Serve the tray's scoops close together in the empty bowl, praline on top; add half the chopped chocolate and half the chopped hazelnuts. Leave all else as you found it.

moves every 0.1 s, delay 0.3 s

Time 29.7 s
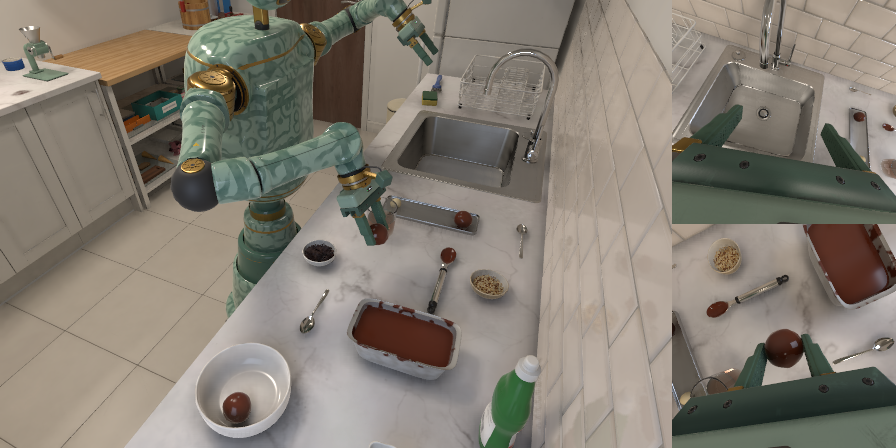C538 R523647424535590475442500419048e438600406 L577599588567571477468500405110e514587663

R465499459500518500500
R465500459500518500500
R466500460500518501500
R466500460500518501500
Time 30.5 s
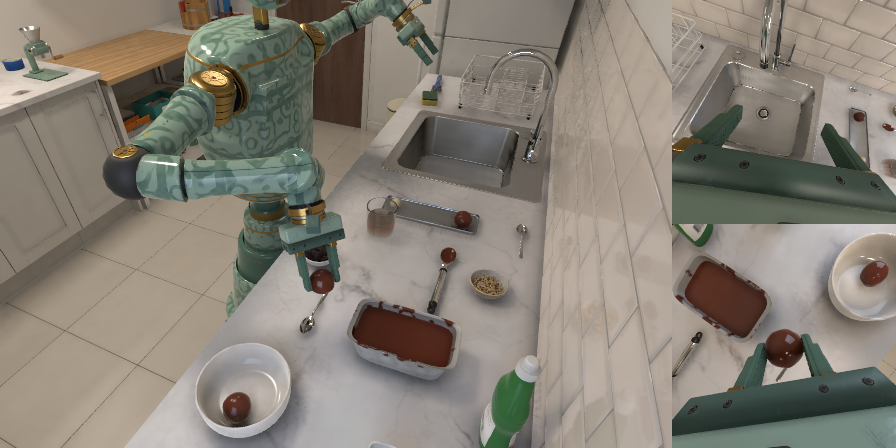C538 R493647389517591462408500461048e411594407 L577599588567571477468500405110e514587663

R465500460500518500500
R466499461500518501500
R467499463500517501500
R474499471499514500500
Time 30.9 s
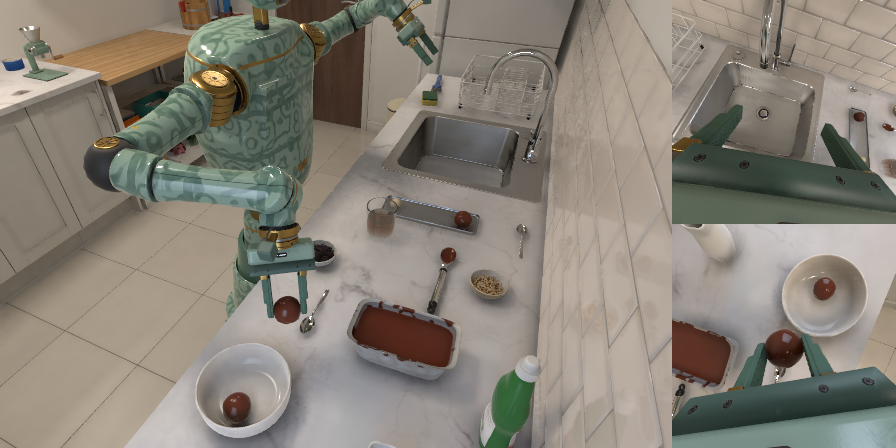C538 R478647371506591458401501488048e404591409 L577599588567571477468500405110e514587663

R481499480499510500500
R490499489500505500500
R496500496500502500500
R499500499
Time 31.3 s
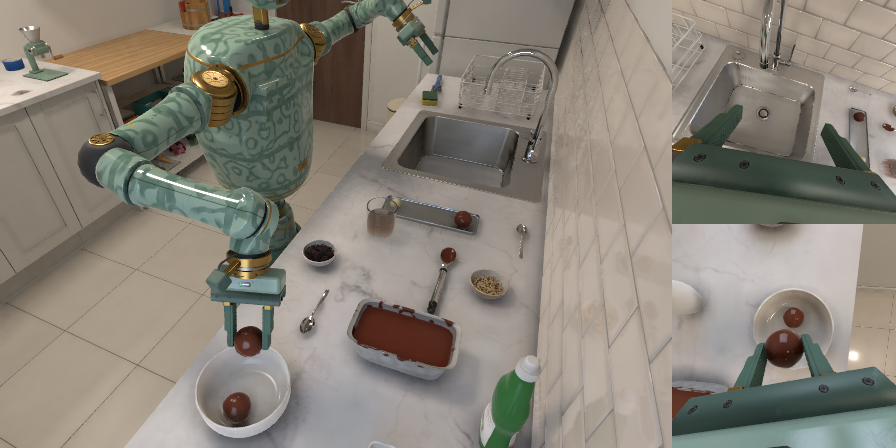C538 R464647355495591458401500512048e402591410 L577599588567571477468500405110e514587663

hold
hold
hold
hold
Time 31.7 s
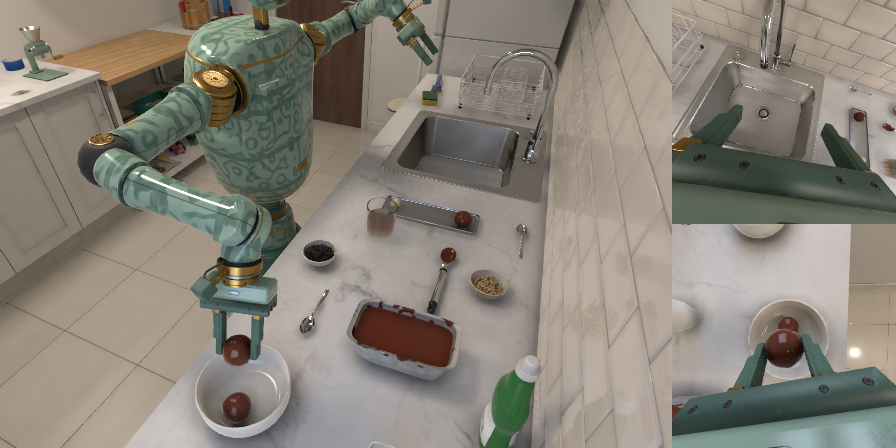C538 R462647352493591459402500517048e402591410 L577599588567571477468500405110e514587663

hold
R501499501
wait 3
R503510502
R506522503
R510535504
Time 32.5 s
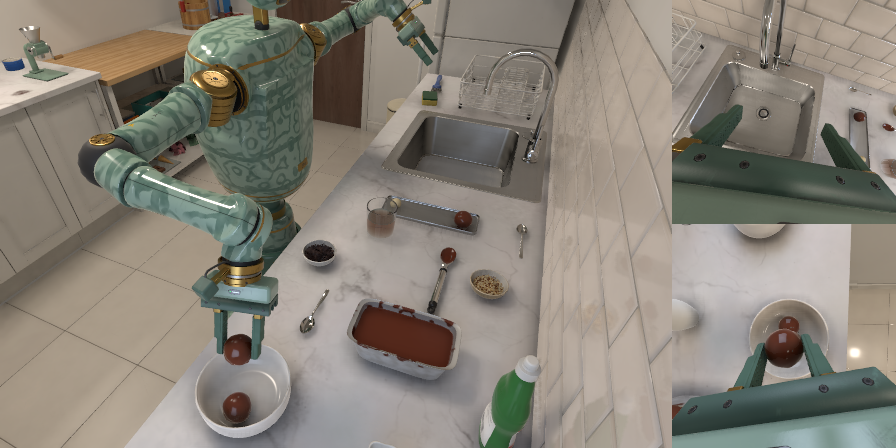C538 R462647352493591459402500517048e402591410 L577599588567571477468500405110e514587663

R512544504499500500500
R510543503
R506536502
R502527501
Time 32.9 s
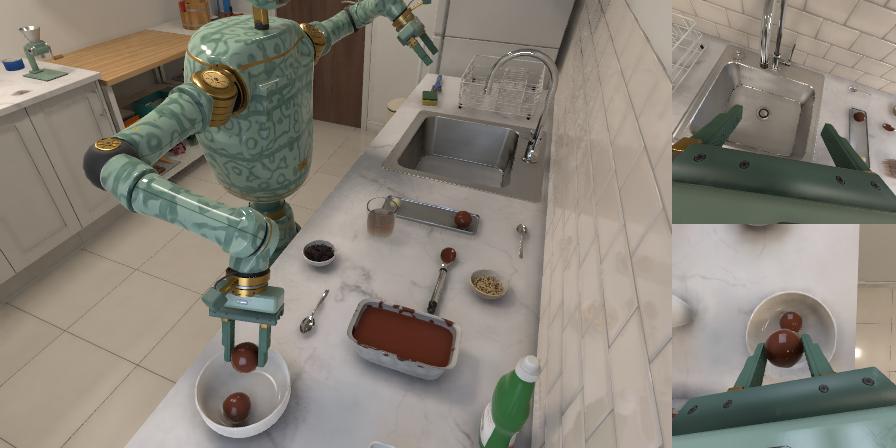C538 R464656353493591459402500517048e405593409 L577599589567571477468500405110e514587663

R499521499
R498514498
R498508499500500500507
hold
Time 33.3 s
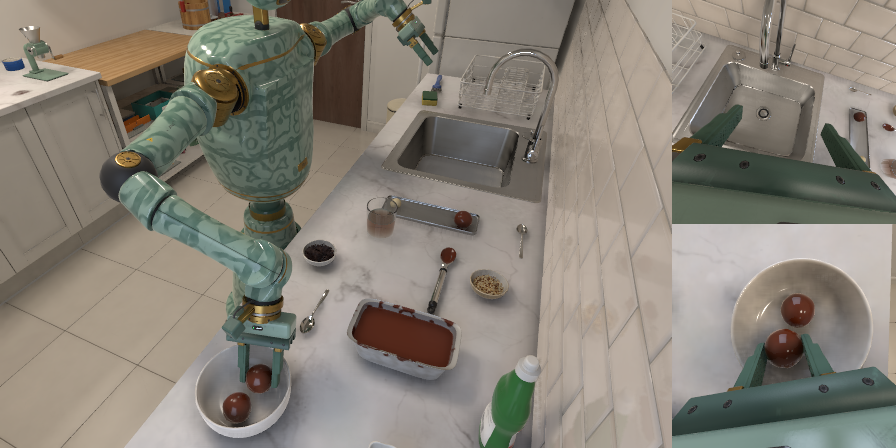C538 R467673354493590458402500518048e410598407 L577599588567571477468500405110e514587663

hold
R500500500
hold
hold
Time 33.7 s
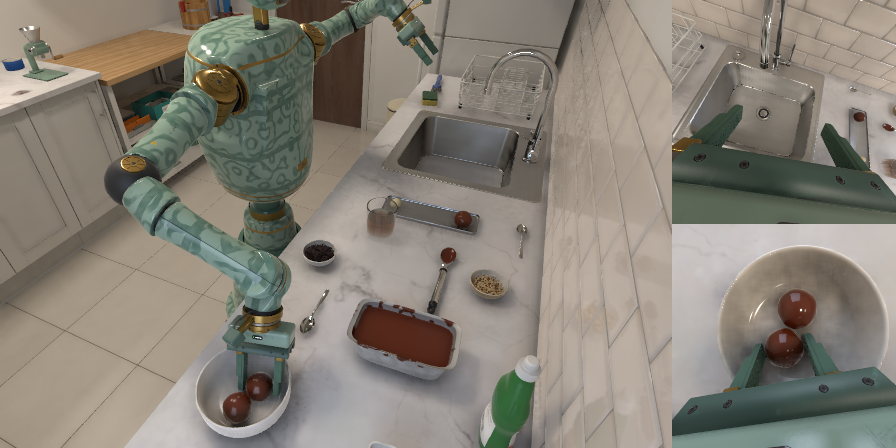C538 R467677354492590458402500518055e411599407 L577599588567571477468500405110e514587663

R500491500
R500481500
R499470500
R501463501500499500500
R507464506500496500500
R515470513500493500500
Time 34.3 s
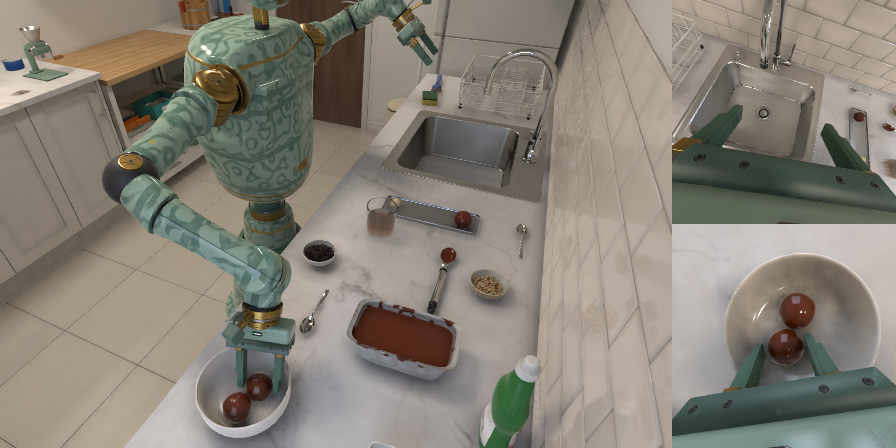C538 R467673353493590458402500517055e410598407 L577599588567571477468500405110e514587663

R527478524500490500500
R537485533500486500500
R541489537500483500500
R541491537500483500500e516502496
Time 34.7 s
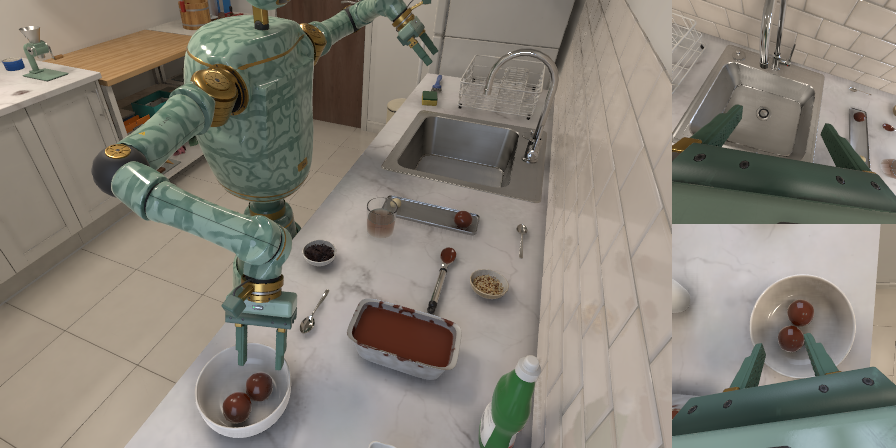C538 R470659356495590457401500512055e407594408 L577599588567571477468500405110e514587663

R540494538500483500500
R539496539500482500500
R537499540500481500500
R537499539500481500500
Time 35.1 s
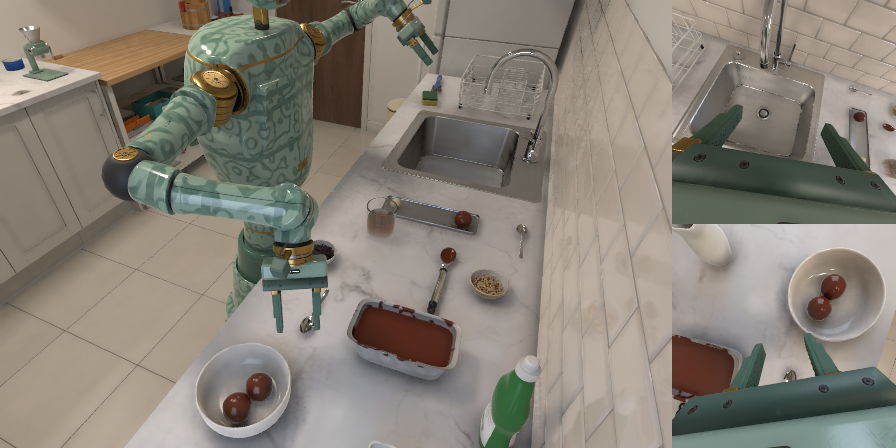C538 R487653371505590457401500489055e413596407 L577599589567571477468500405110e514587663

R537500540500481500500
R537501540500481500500
R536501540501481500500e527504500
R536501540501481499500
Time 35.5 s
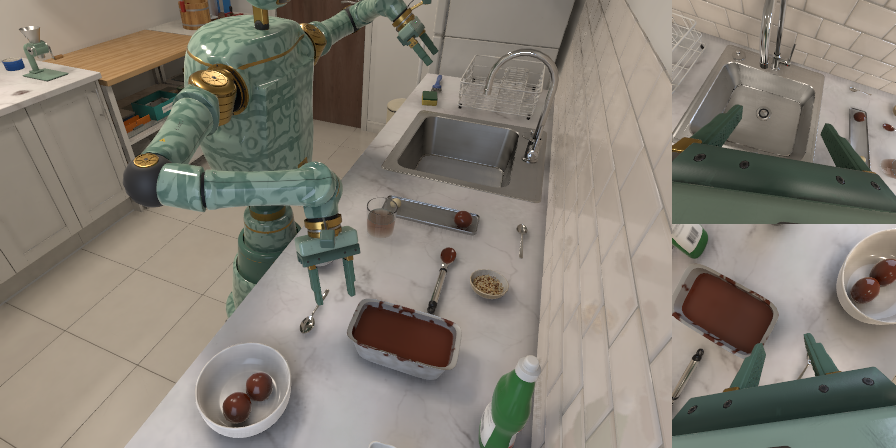C538 R503652389516590460408500461055e422598405 L577599588567571477468500405110e514587663

R536501541500481499500
R535501541500481500503
R536500541500481500500
R536500540500481499500
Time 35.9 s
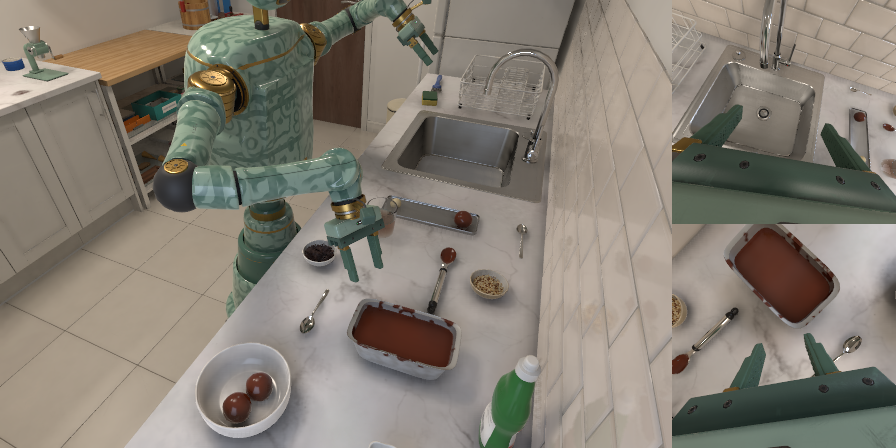C538 R519653406527590467422500437055e434601406 L577599589567571477468500405110e514587663

R535500540500481499500
R535500541500481500500
R535501541500481500500
R535501541500481499500
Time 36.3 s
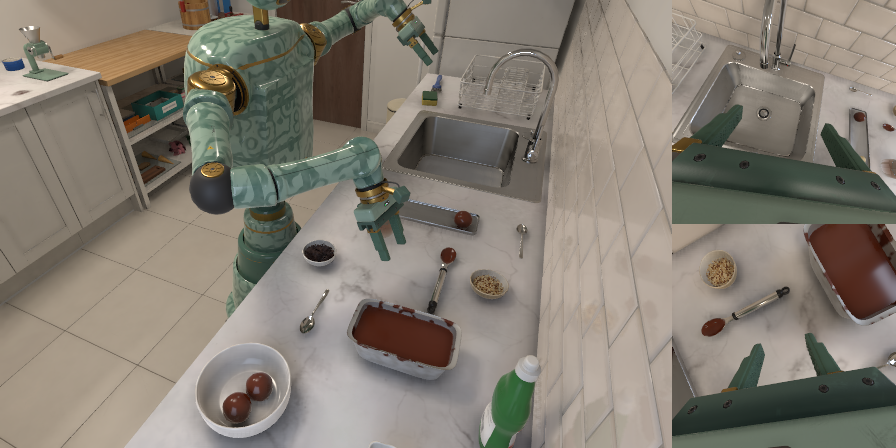C538 R535653424536590475444500417058e449603408 L577599589567571477468500405110e514587663

R535501540500481499500
R534502539500482500500
R534503538500481500500
R534503537500481499500
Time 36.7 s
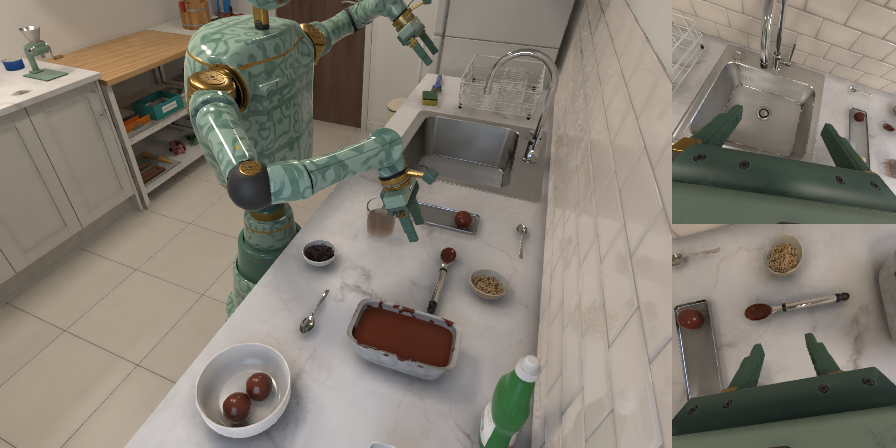C538 R551654442541590487469500405058e464606415 L577599589567571477468500405110e514587663

R533504536500481499500
R532505535500481499500
R532505535500482499500
R531505533500482499500
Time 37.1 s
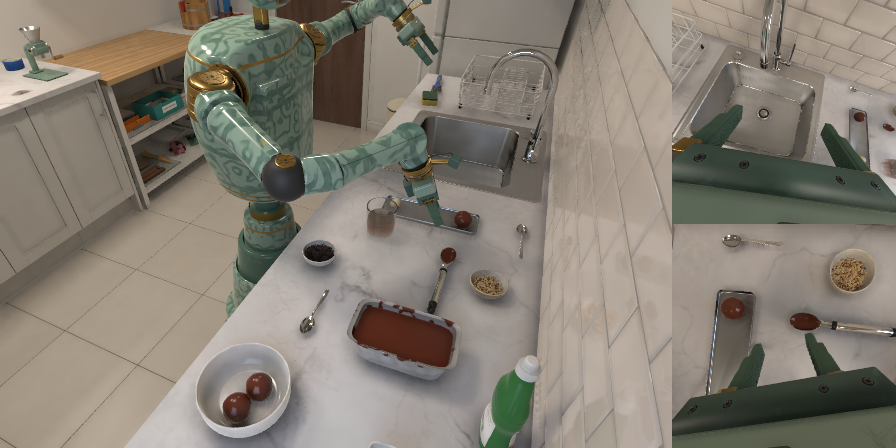C538 R566655459543590499498500400058e478607424 L577599589567571477468500405110e514587663

R525504526500486500500
R517503518500490500500
R508501509500495499500
R503500503501498499500
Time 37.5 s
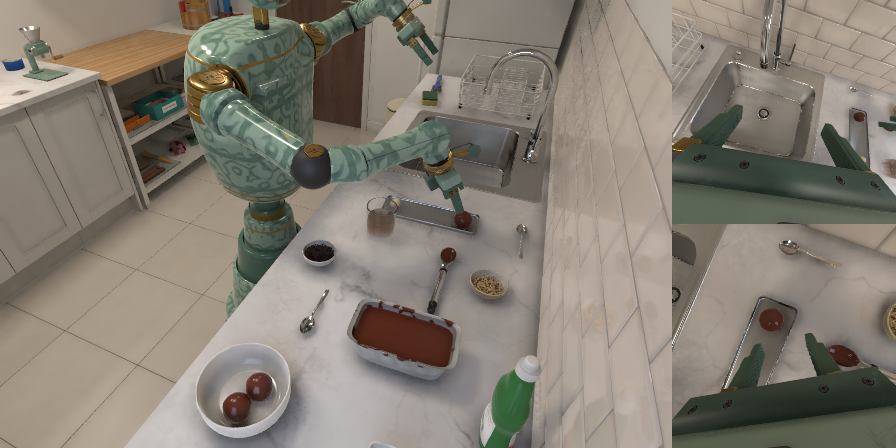C538 R579658474542590511525500403058e490608438 L577599589567571477468500405110e514587663

hold
R500500500500500500500
hold
hold
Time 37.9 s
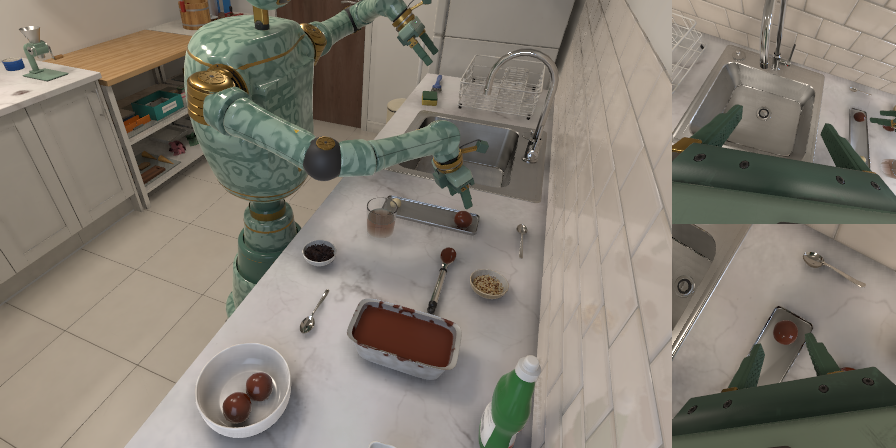C538 R584658480541590515535500406058e494608444 L577599589567571477468500405110e514587663

hold
hold
hold
R499500499
hold
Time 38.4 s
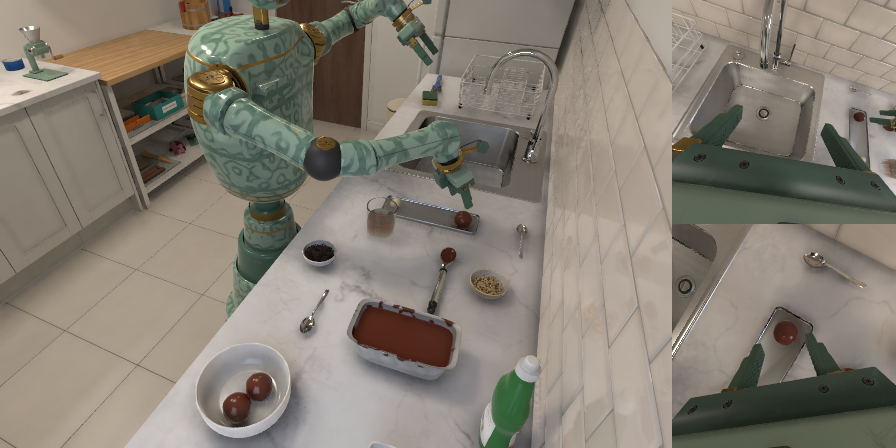C538 R584659480541590515535500406058e494608444 L577599589567571477468500405110e514587663

hold
R499499500
hold
R502505501
R507514503
R511523505
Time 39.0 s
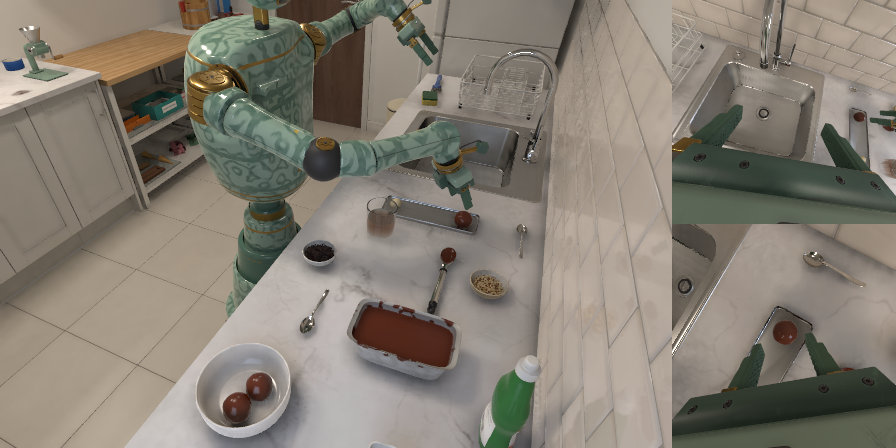C538 R584659479541590515535500406058e494608444 L577599589567571477468500405110e514587663

R513530505
R510530504
R504525502
R501519500
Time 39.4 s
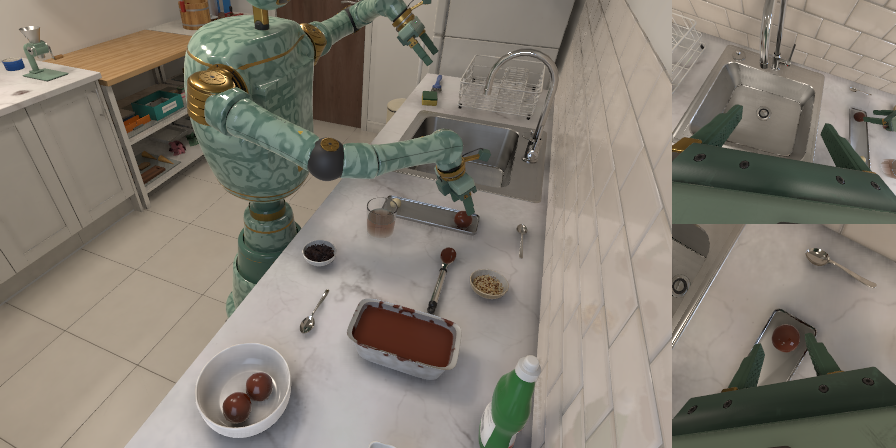C538 R588666481541590515535500406058e496610448 L577599589567571477468500405110e514587663

R500513499
R499508500
hold
hold
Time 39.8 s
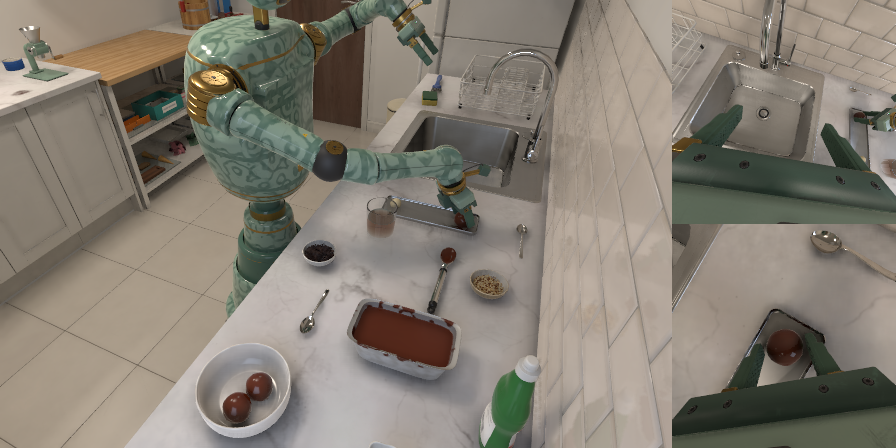C538 R590676481541590515535500406058e498615455 L577599588567571477468500405110e514587663

R500500500500500500497
hold
R500500500499500500497
hold
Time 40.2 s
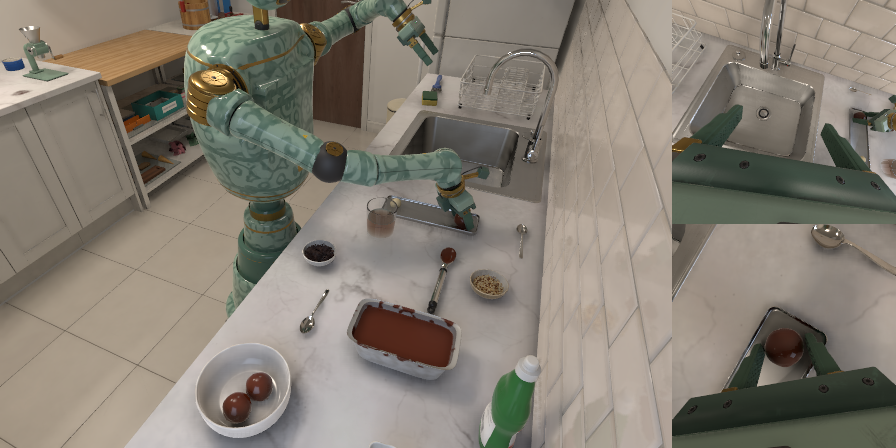C538 R590678482541590515535500406056e497616456 L577599589567571477468500405110e514587663

R500500500500500500497
hold
R500500500500500500497
hold
